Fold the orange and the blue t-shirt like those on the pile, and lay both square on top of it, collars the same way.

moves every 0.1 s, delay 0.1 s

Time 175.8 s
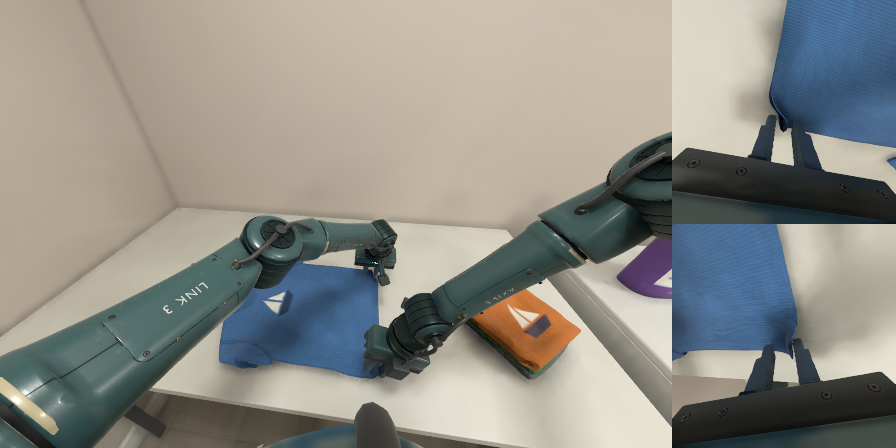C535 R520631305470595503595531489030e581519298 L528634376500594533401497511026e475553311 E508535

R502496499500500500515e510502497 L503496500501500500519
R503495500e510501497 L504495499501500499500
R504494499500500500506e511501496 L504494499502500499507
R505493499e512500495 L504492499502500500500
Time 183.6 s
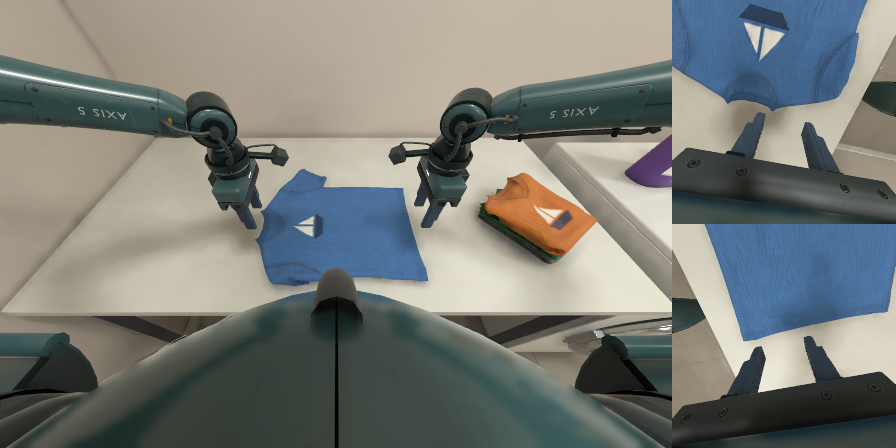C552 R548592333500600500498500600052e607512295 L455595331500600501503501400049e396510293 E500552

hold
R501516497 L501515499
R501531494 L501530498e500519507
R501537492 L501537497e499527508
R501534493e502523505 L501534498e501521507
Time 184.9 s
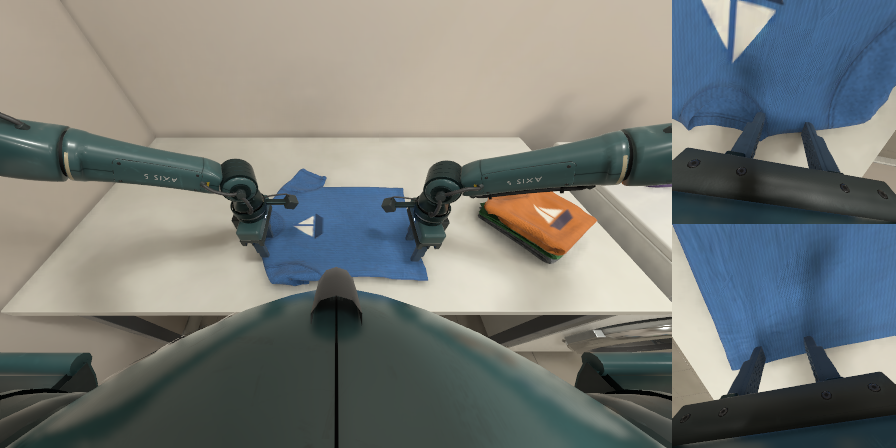C552 R548620328500600499498501600052e607527299 L456622329500600500502500400049e398528299 E500552

R500507501e501507500 L500507500
R500505500 L500505500
R500503500501500500497 L500503500
hold
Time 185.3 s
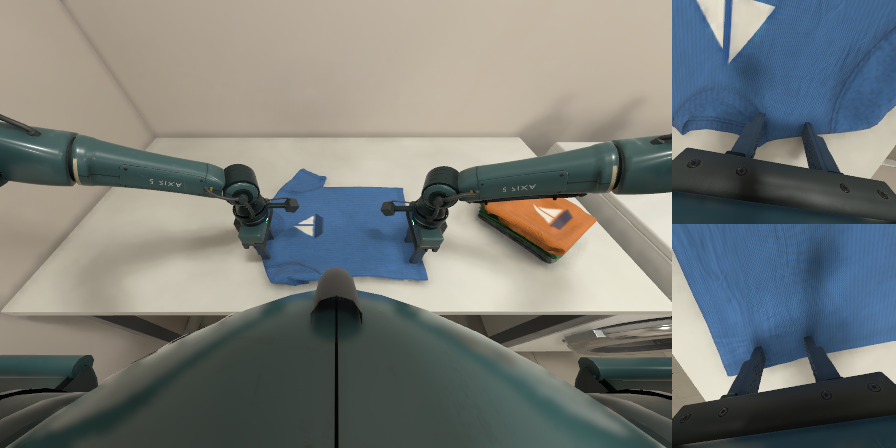C552 R548623329500600500498500600051e607531299 L456625329500600500502500400049e399530300 E500552

hold
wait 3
R500502499499500500494 L500502500500500500494
hold
hold
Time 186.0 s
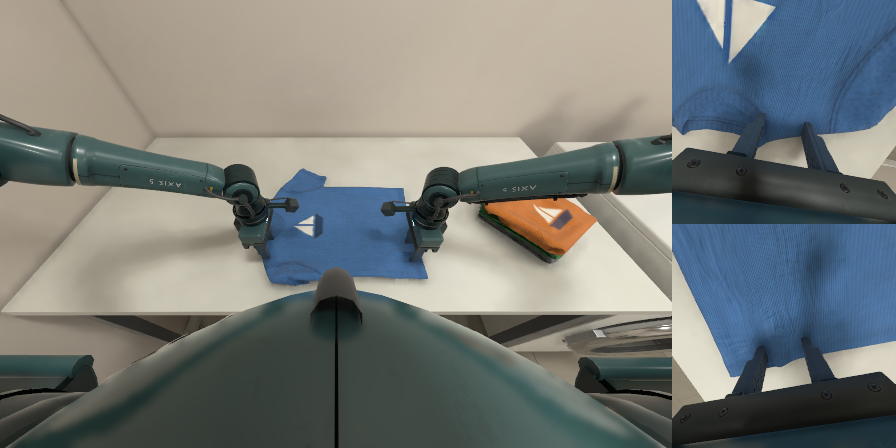C552 R548623329500600500499500600043e607531299 L456625329500600501502501400044e399530300 E500552

hold
R501502500499500500495 L500503499499501500495
hold
hold
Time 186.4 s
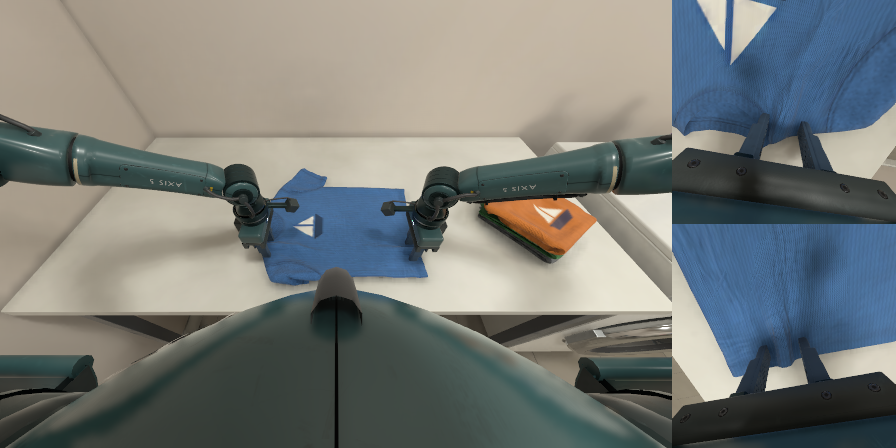C552 R548623329500600500499500600038e607531299 L456625330500600500501500400038e399530300 E500552

R500502499
R500502499500500500495 L500502499500500500495
hold
hold
hold
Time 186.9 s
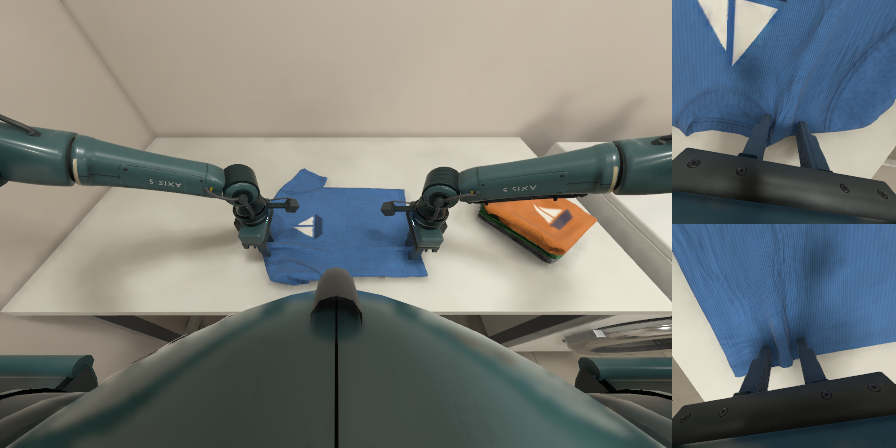C552 R548623329500600500499500600034e607531299 L456625329500600501501501400033e398530300 E500552

R501502499499500500495 L499503500499500500495
hold
hold
R500502500
R500502500500500499495 L500502499500500500494
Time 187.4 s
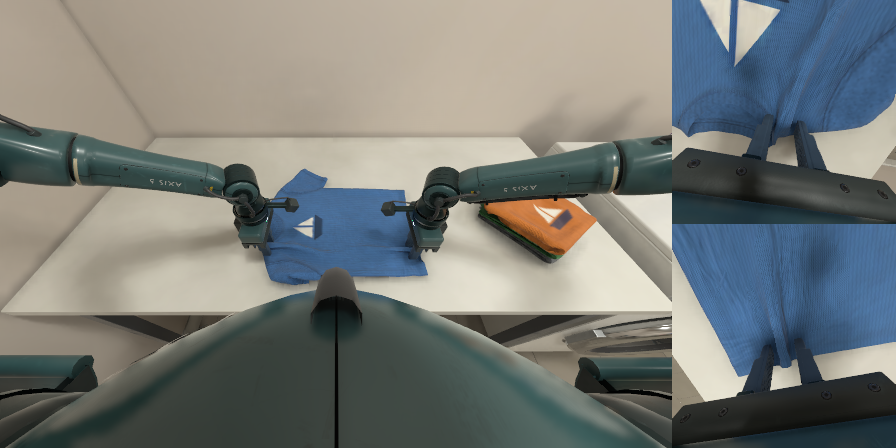C552 R548623329500600500498500600029e607531299 L456625330501600500501500400029e398530300 E500552

hold
hold
hold
R501502499499500500495 L499503499499500501496
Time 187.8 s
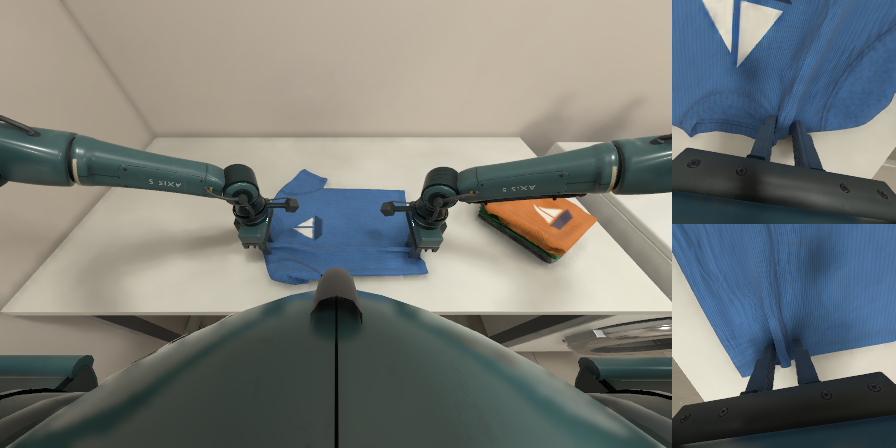C552 R548623329500600501499499600024e607531299 L457625330501600501501501400023e398530300 E500552

hold
hold
hold
R500502500500500500494 L500502499500500500494
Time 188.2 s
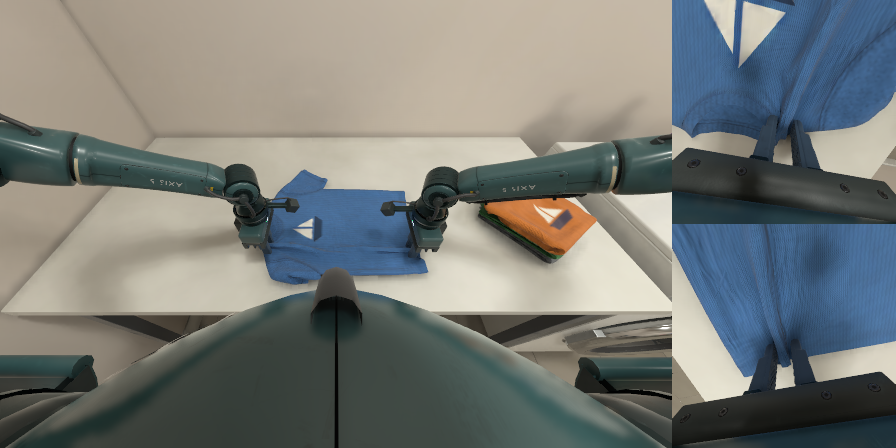C552 R548623329500600500499500600019e607531299 L456625330500600500501500400019e399530300 E500552

hold
hold
hold
R501502499499500500496 L499503500499500500496
hold
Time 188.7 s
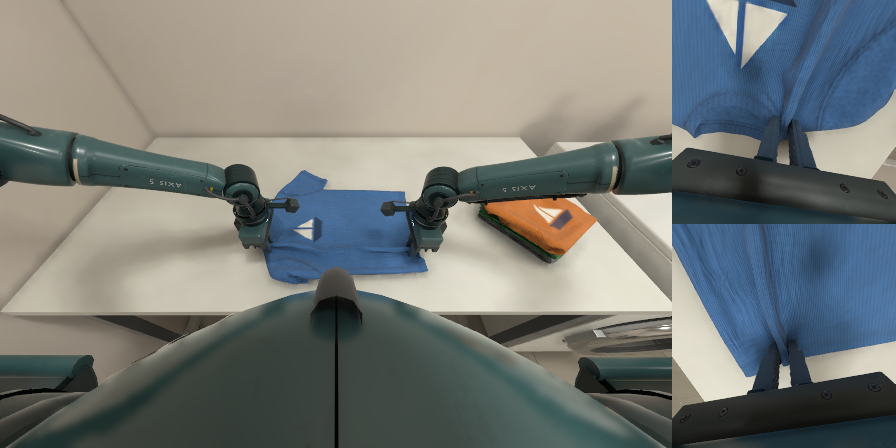C552 R548623329500600500499500600013e607531299 L456625329500600501501501400013e399530300 E500552

hold
hold
R500502499500500500497 L499503499500500500497
hold
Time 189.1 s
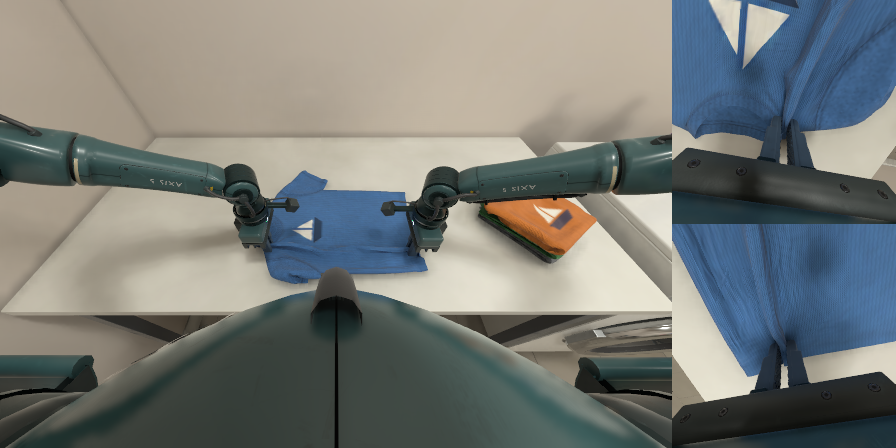C552 R548623329500600500499500600010e607531299 L456625330500600500501500400009e399530300 E500552

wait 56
R501501500 L500502499
R501498500 L499499499
R501495501 L499496500
R500491502 L499492502
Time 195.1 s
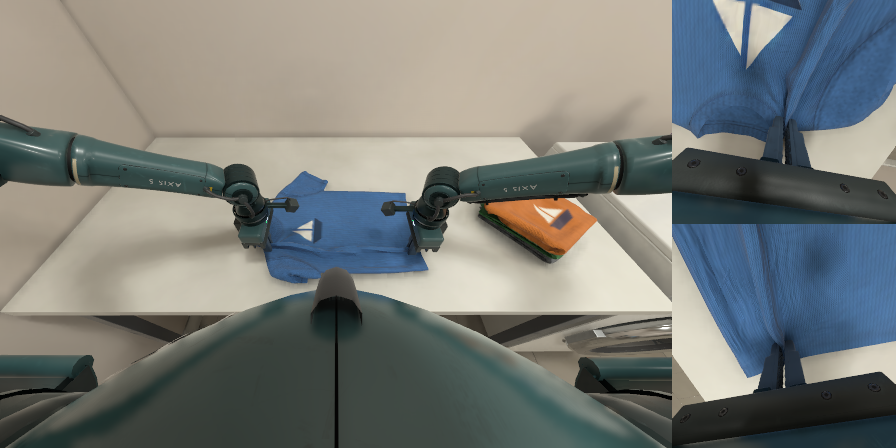C552 R548622329500600500499500600005e607531299 L456625329500600500501500400005e398530300 E500552

R500489503 L500489503
R500488503 L500488503
R500488504 L500488503
R500486506 L500486505
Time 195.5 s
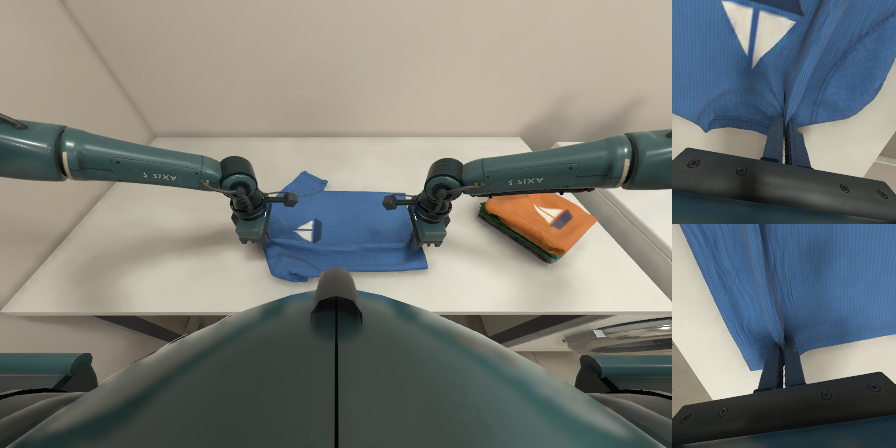C552 R549618330500600500499500600005e608529298 L456621330500600500501500400005e398528299 E500552

R500485508 L500484507
R500482510 L500482510
R500481512 L500481512
R500480514 L500479513
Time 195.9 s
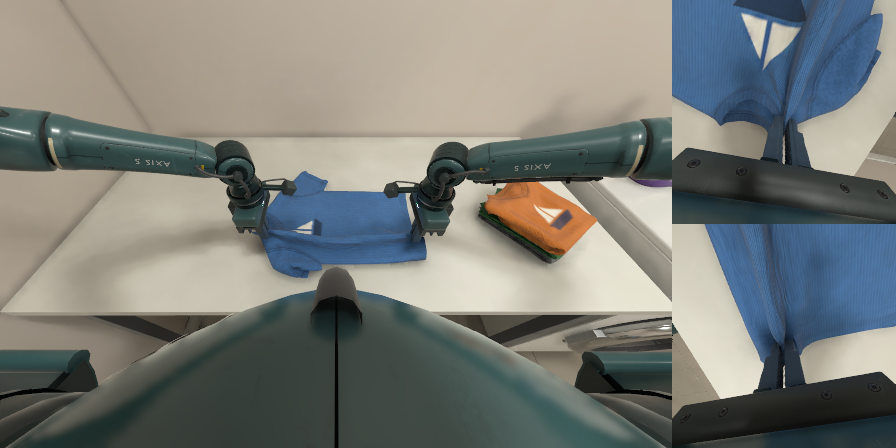C552 R549612332500600500499500600005e608527298 L456615333500600500501500400005e397525298 E500552

R500479516 L500478514
R500478517 L500478516
R500478518e495489502 L500479517
R500480517e493489503 L500480516
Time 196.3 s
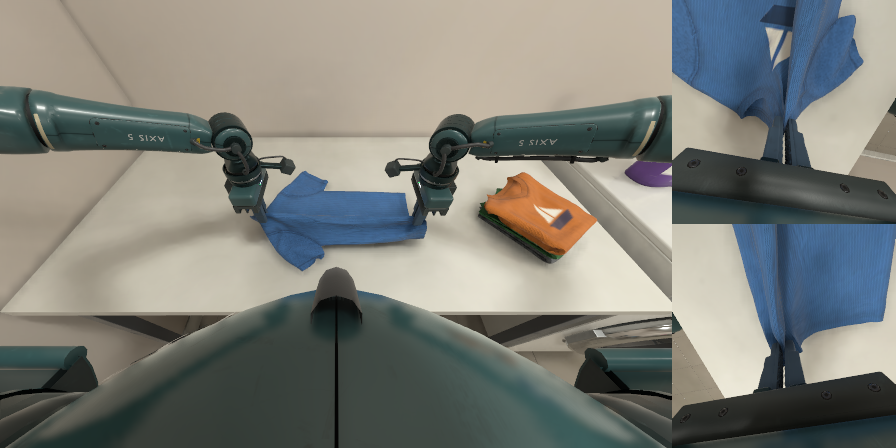C552 R548602339500600500499500600005e607523298 L456605339500600500501500400005e398522298 E500552

R500481516 L500480515e506490502
R500481517 L500481515
R500482517 L500482515
R500484516 L500483516
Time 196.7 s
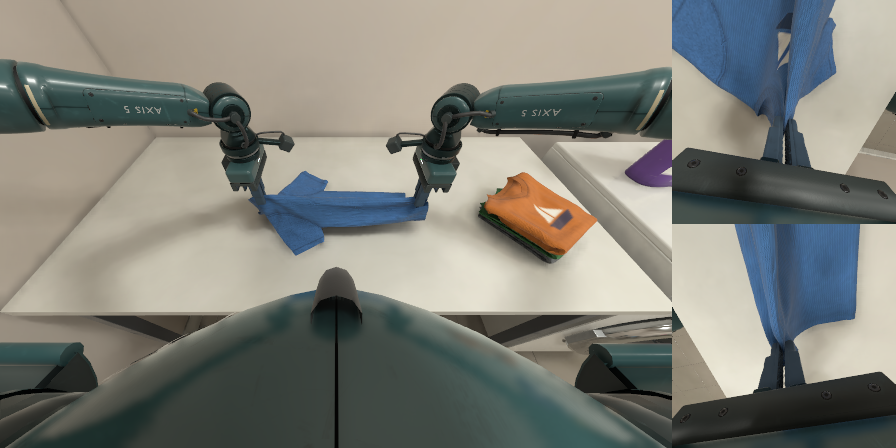C552 R548594346500600500499500600005e604519300 L456596346500600500501500400005e400518299 E500552

R500484516 L500483516
R500484517 L500484516
R500484517 L500484516
R500484518 L500484517
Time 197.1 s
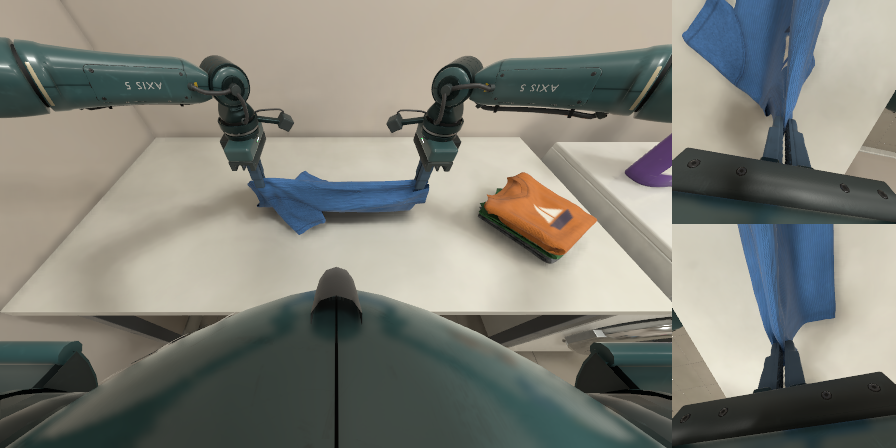C552 R548587353500600500498500600005e601518301 L456589353500600500501500400005e403517301 E500552

R500485518 L500485517
R500485518 L500485517
R500486518 L500485517
R501486519 L500485518
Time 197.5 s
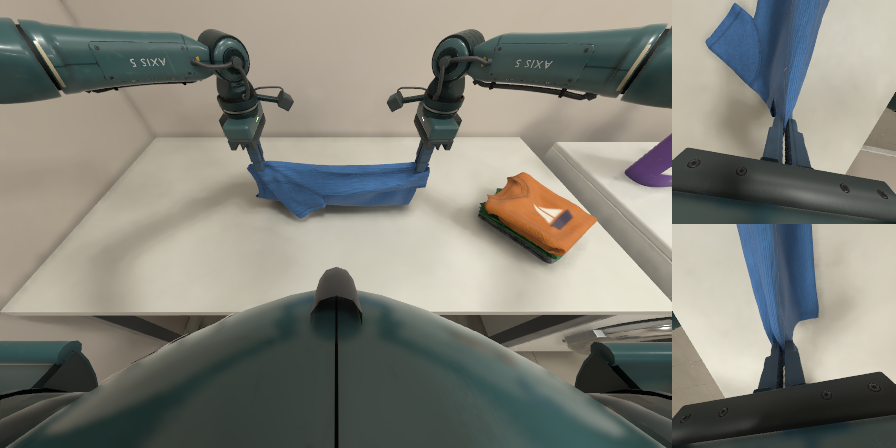C552 R548580361500600500498500600005e596516304 L456583360500600500501500400005e407515303 E500552

R500487518 L500487517
R500492511 L500493510
hold
L500500500
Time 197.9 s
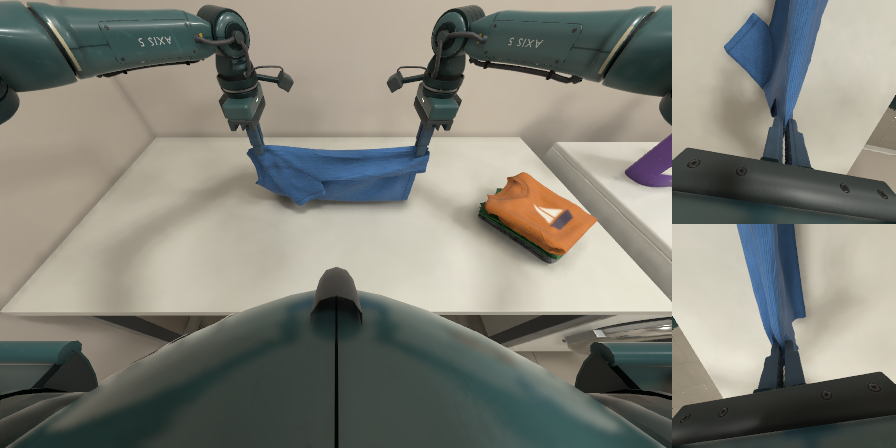C552 R548575367500600500498500600005e591515306 L456577366500600500501500400005e412515305 E500552

hold
hold
hold
hold
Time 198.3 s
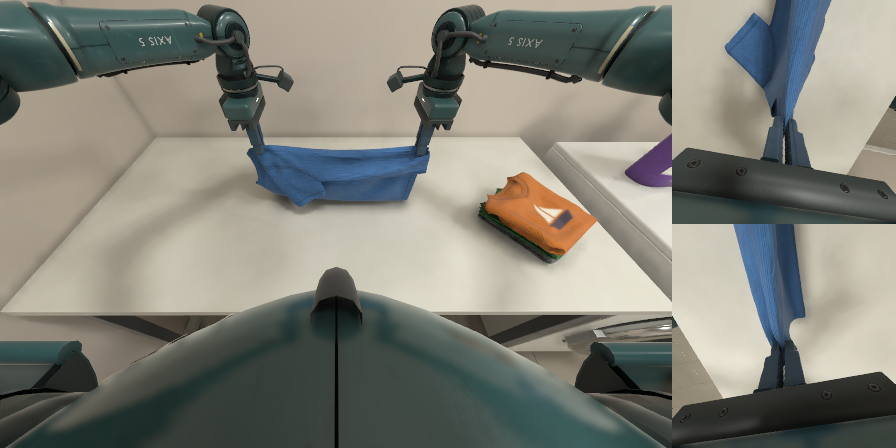C552 R548575367500600500498500600005e591516306 L456578366500600500501500400005e412515305 E500552

hold
hold
hold
hold
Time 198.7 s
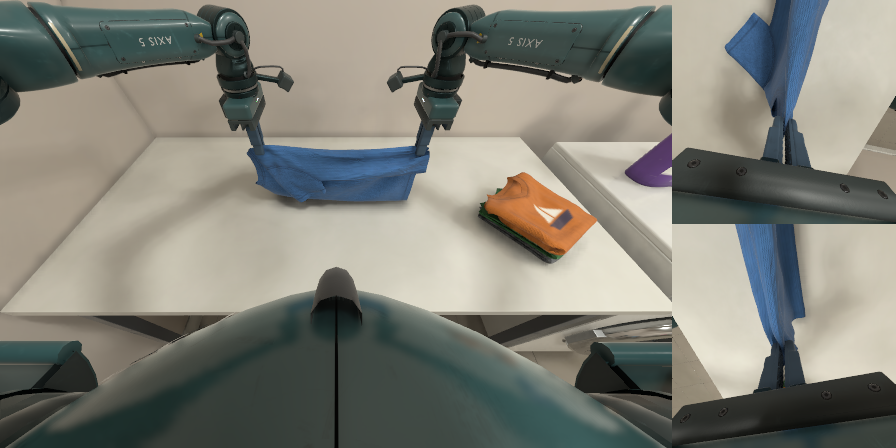C552 R548575367500600500498500600005e591515306 L456578366500600500501500400005e412515305 E500552

hold
hold
hold
hold
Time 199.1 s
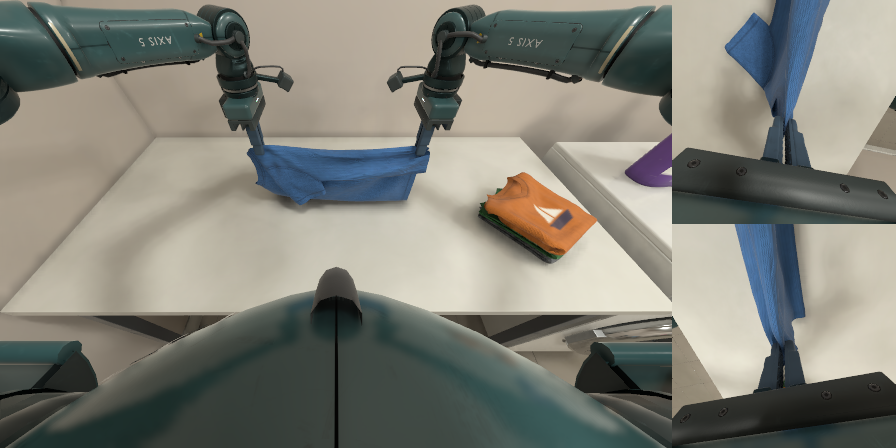C552 R548575367500600500498500600005e591515306 L456578366500600500501500400005e412515305 E500552

hold
R500507499501500500500 L499506499
R501513497 L499513497501500500500
R502516495501500500500 L498516495502500500500
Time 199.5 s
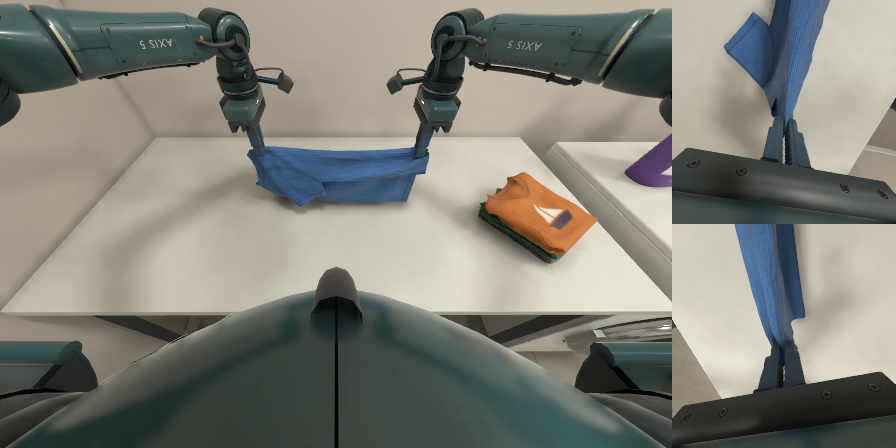C552 R548576367500600501498499600005e592516306 L456578366500600500501500400005e412515305 E500552

R502516494502500500500 L499516494
R501516492 L499516493501500500500
R500515492502500500500 L499516493502500500500
R500515491502500500500 L499515491503500500500e492500496
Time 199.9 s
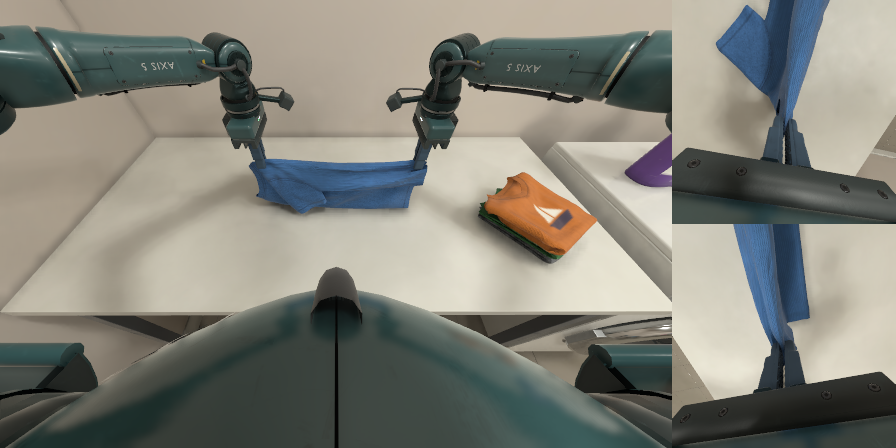C552 R549584364500600503498497600005e595518305 L455586363500600503501503400005e409517304 E500552

R500515490503500500500 L500515490503500500500
R501515488503500500500 L500514488503500500500
R500515487503500500500 L500515487503500500500
R500515485503500500500e510500493 L500515485503500500500
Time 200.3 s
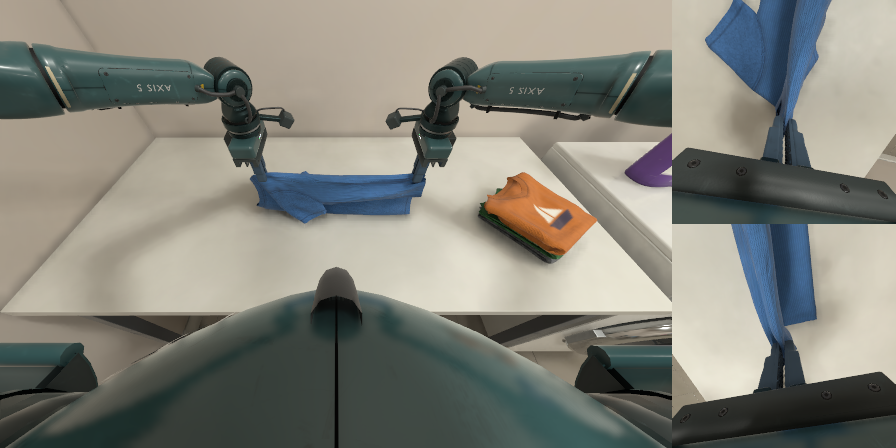C552 R549590360500600507498493600005e599520303 L455592359500600507501507400005e405518302 E500552

R500515484503500500500 L500515484503500500500
R500514483503500500500 L500514483503500500500
R500514482503500500500 L500514482503499500500
R500514482504500500500 L500515482503499500500
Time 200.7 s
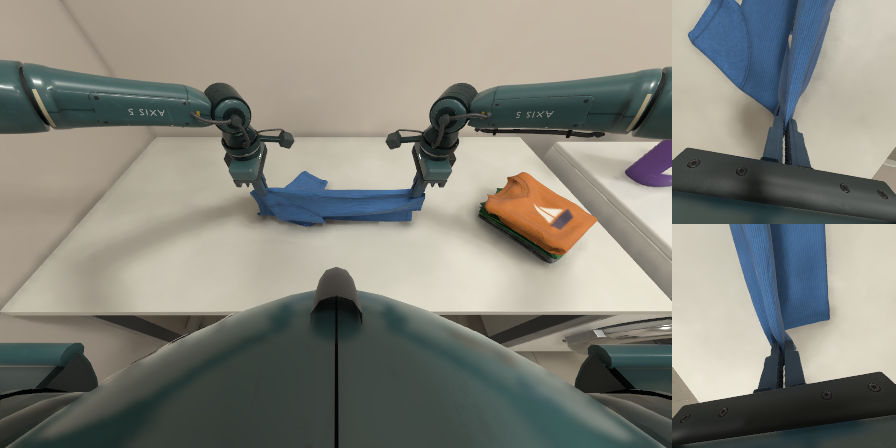C552 R549596353500599512498488599005e603520300 L455598352500599512501512401005e401519300 E500552

R500514481503500500500 L500515482504500500500
R500513481503500500500 L500514482504500500500
R500513481503500500500 L500513482503500500500
R500513482503500500500 L500513482503500500500e495500496
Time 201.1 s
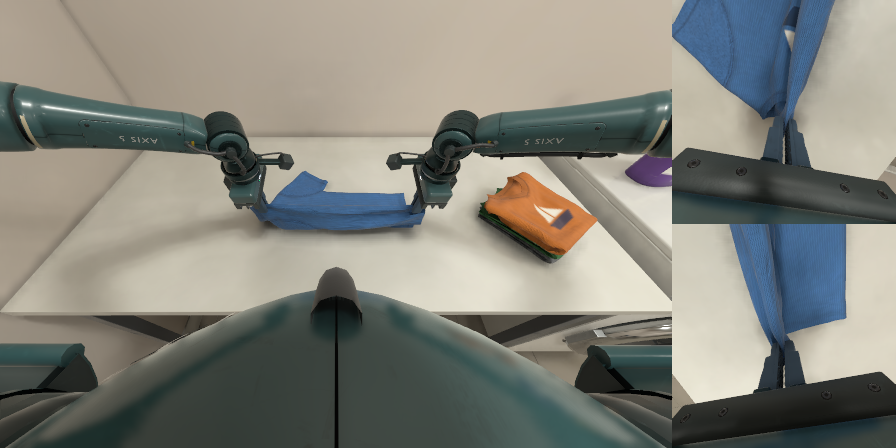C552 R549601346500599516498484599005e607522297 L455604345500599517501517401005e397520297 E500552

R500513483503500500500 L500513483503500500500
R500512484504500500500 L500512484504500500500
R500512484505500500500e505502496 L500513484505500500500
R500512484506500500500 L499513484506500500500
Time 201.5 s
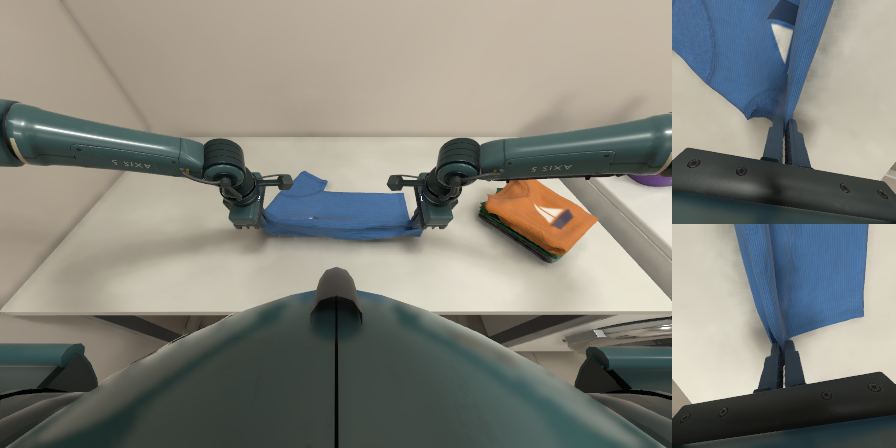C552 R549607338500597523498477597005e611524295 L455610337500597523501523403005e395521296 E500552

R500512484506500500500 L500513484506500500500e492513496
R500513483506500500500 L500513483505500500500e489519494
R500512483505500500500e507514494 L500512484505500500500e493518496
R500510484505500500500e509519493 L500510485506500500500e494512496
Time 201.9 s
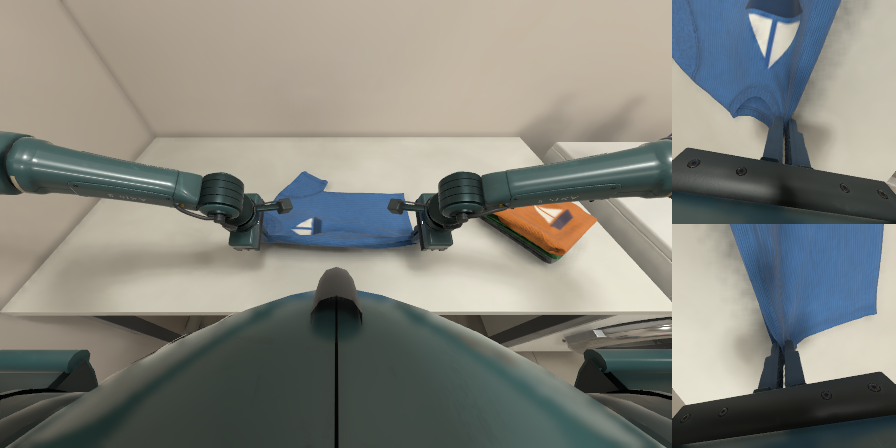C552 R549613331500595531499469595005e613526293 L455615330500595531501531405005e392527294 E500552

R500509485506500500500 L500509485506500500500e496511497
R500508486506500500500 L500508486506500500500
R500507487505500500500 L500508487505500500500
R500506488505500500500 L499507488505500501500
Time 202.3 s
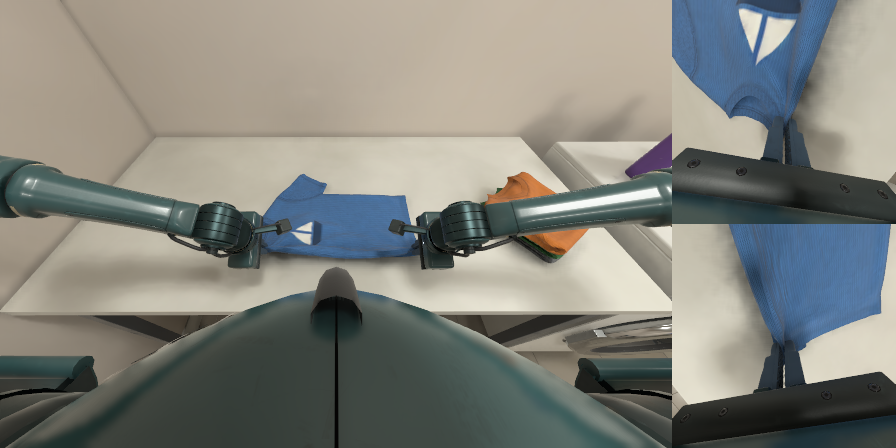C552 R549616326500592538499462592005e616533291 L456618325500592538501538408005e390532292 E500552

R501506488505500500500 L499506489505500501500
R500505489505500500500 L500504490505500500500
R500504490504500500500 L500503490504500500500e497513496
R500503491504500500500 L500503491504500500500e496514495
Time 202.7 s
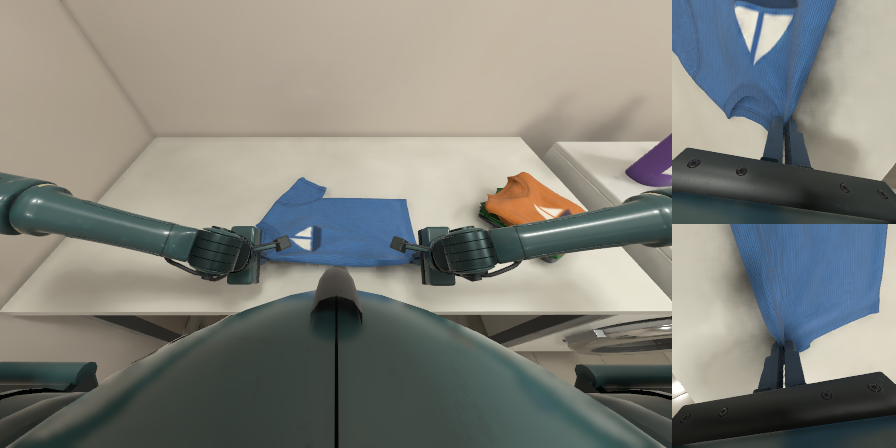C552 R549619320499589546499454589005e617537289 L456621319500589546501546411005e389536292 E500552

R500502492504500500500e502510497 L500503492505500500500e495514494
R500501495503500500500 L500502495
hold
hold
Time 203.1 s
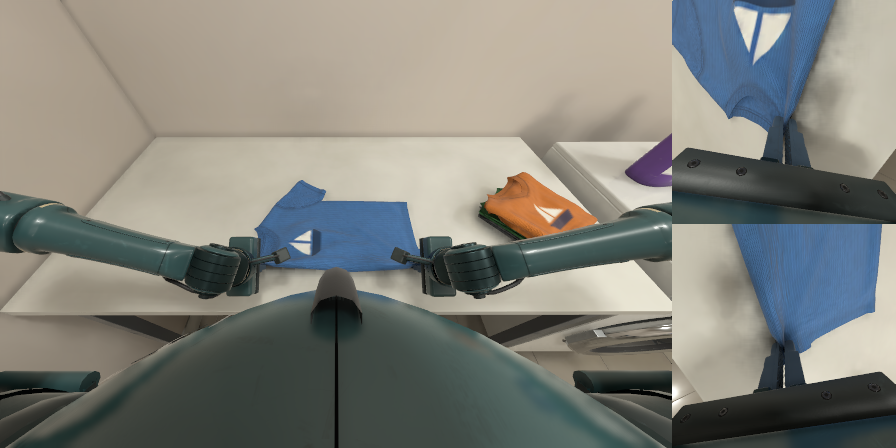C552 R549619318499587550499450587005e618540288 L456622316500587550501550413005e388541290 E500552

hold
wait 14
R500500499500500500507 L500499500500500500507
R500499499500500500519 L500498499500500500518
R500498499 L500497499
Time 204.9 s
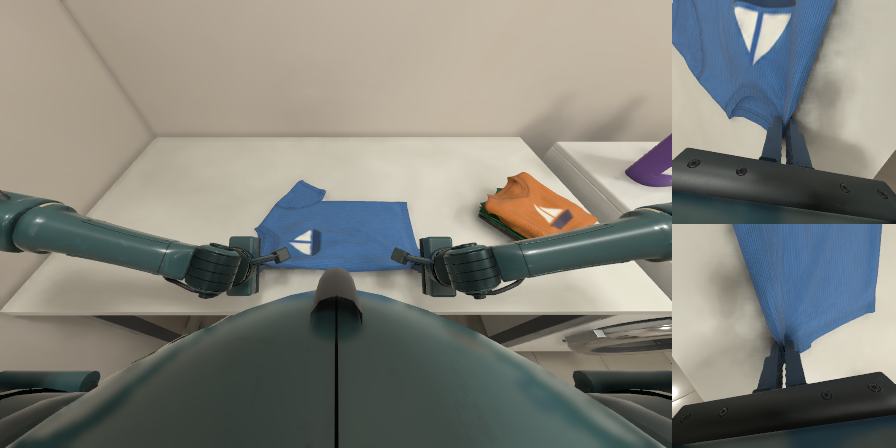C552 R549619317499587550499450587006e618540288 L456622316500587550501550413007e388541290 E500552

R500497499500500500520 L500497498500500500519
R500497498 L500497498
R500496498500500500508 L500497498500500500509
R500496497 L500496497
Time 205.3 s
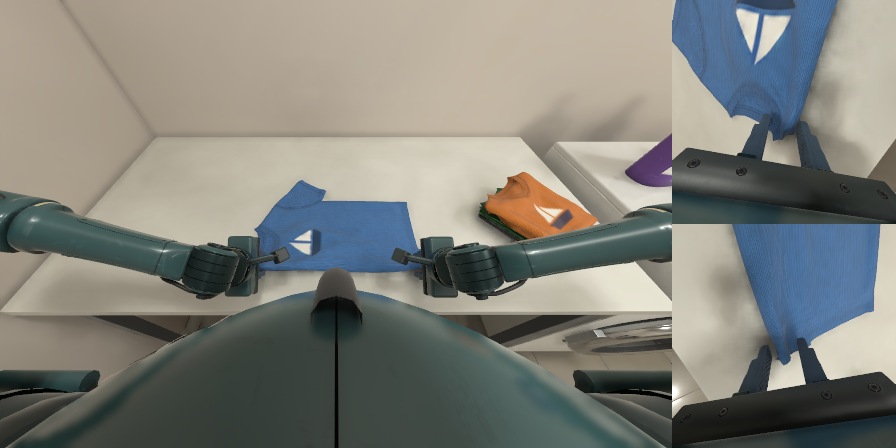C552 R549618317499587550499450587039e618540288 L456620316500587550501550413039e387541290 E500552

R500496496500500500506 L500496495500500500505
R500495494 L500495494
R500493494 L500494493
R500490493498500500500 L500491493498500500500
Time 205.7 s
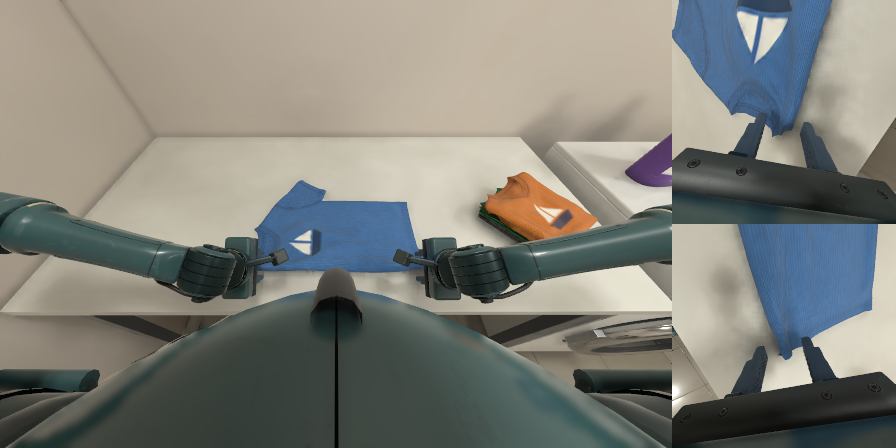C552 R549616314499587550499450587046e619539287 L456618314500587550501550413046e387540289 E500552

R500488493496500500500 L500488492495500500500
R500486494494500500500 L500484492494500500500
R500491496 L500483492494500500500
R500496499 L500489495
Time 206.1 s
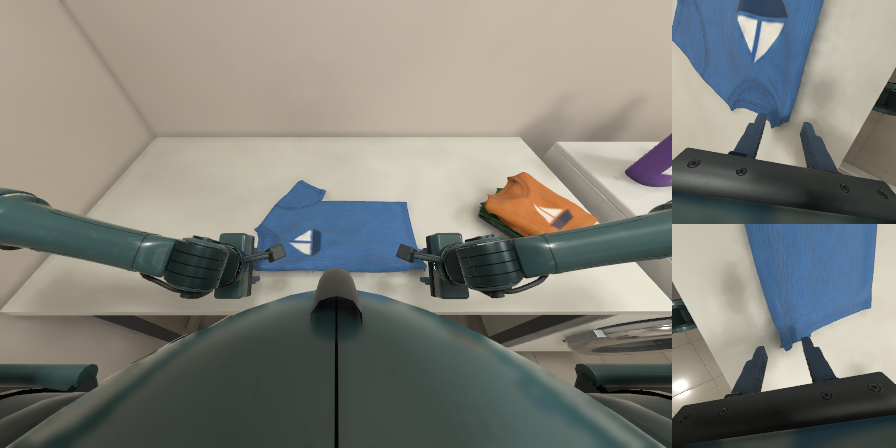C552 R549611312499590544499456590046e620536285 L456613310500590544501544410046e386537288 E500552

R500500500 L500496498
hold
hold
R500494508497500499500 L500495507497500500500
R499489515495500499500 L501489515494500500500
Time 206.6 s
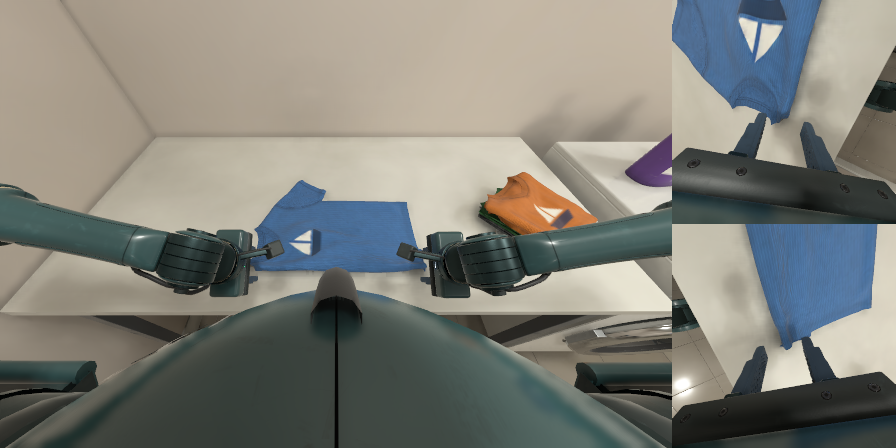C552 R549611312499590544499456590046e620536285 L456611309500591543501543410046e385535287 E500552

R498487519494500500500 L501487520494500500500
R499488519493500501500 L501488520494500500500e502485502
R499490520493500500500 L500490520493500500500e504486503
R499492521494500500500 L501492521493500500500e506489505
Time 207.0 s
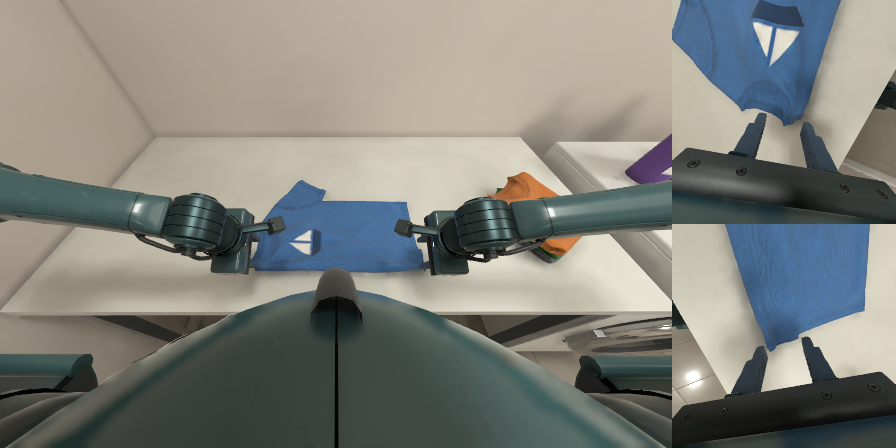C552 R549606319500593536498464593046e619531287 L456606317499594534501535406046e385529288 E500552

R499494522494500500500 L501494521494500499500
R500496522494501500500e493493508 L500496521494500499500
R500498522494501500500e492493509 L500498521494500500500
R500500522493500500500e491495510 L500500522494500500500
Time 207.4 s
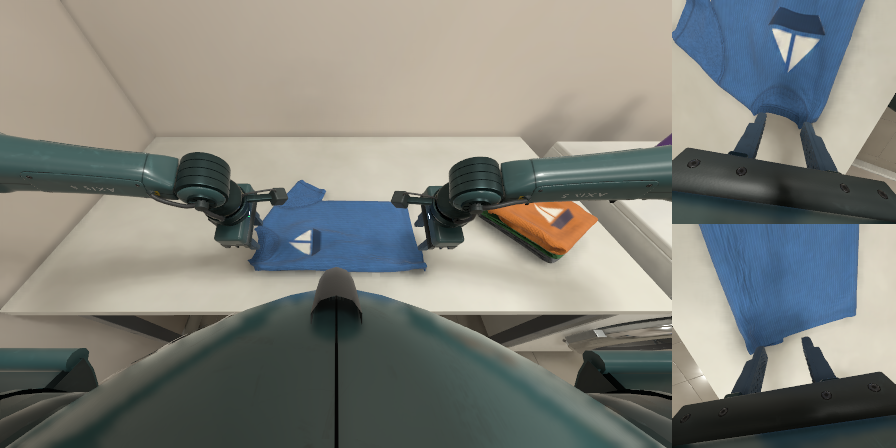C552 R549603327500596528499472596046e616527290 L456603324500596526501526404046e387526289 E500552

R500501522493500500500e491498510 L500502523494500500500
R500502523494500500500e488500512 L500503523493500500500
R500504524494500500500 L500504524493500500500
R501505525494500500500 L500504525494500500500
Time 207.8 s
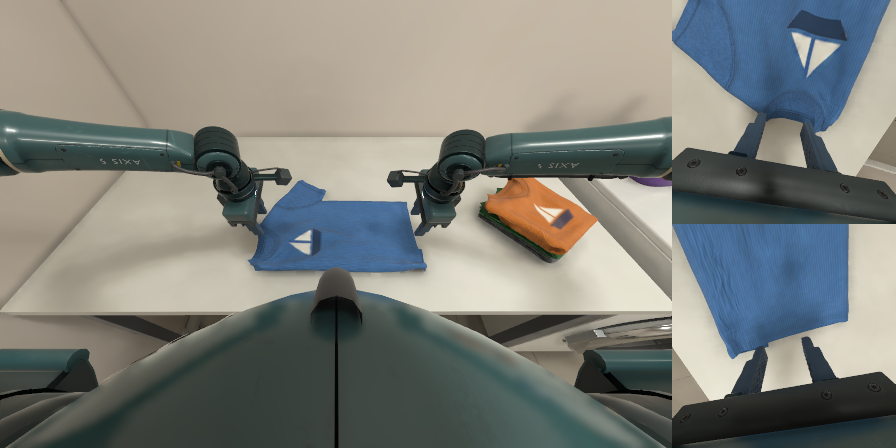C552 R548603336500598518499482598046e612526295 L456604334500599517501517401046e392525294 E500552

R501507525494500500500 L500506525494500500500
R500508526494500500500 L500508526494500500500
R500510526494500500500 L500510526494500500500
R500510525494500500500 L500510525494500500500
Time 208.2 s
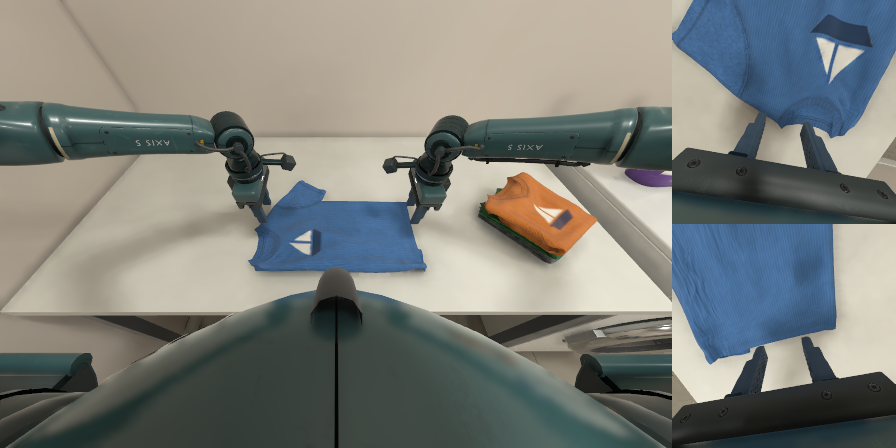C552 R548606348500600508499492600046e605529300 L456607346500600506501506400046e398528299 E500552

R501506516 L500507516
R500502506499500500500 L500503506499500500500
R500500500
L500499499
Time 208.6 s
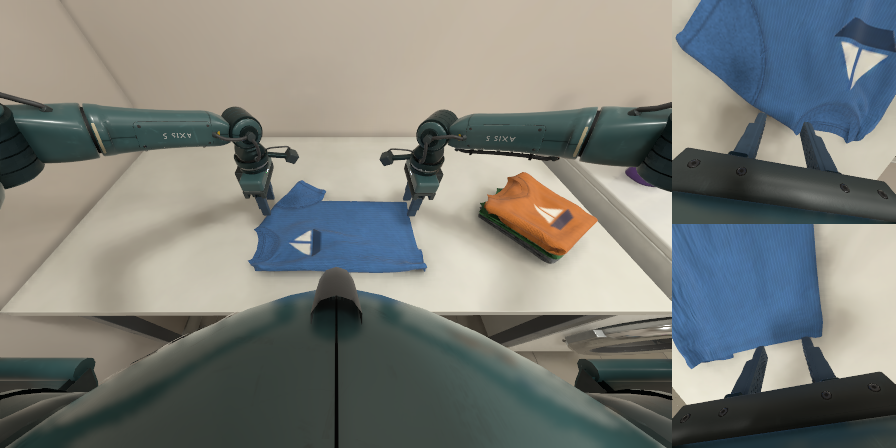C552 R548609355500600502499498600046e600531304 L456610353500600500501500400046e403531303 E500552

R500502499 L500501500
R499509498 L499510501
R499517497499500500500 L498520501
R498520497 L498523501
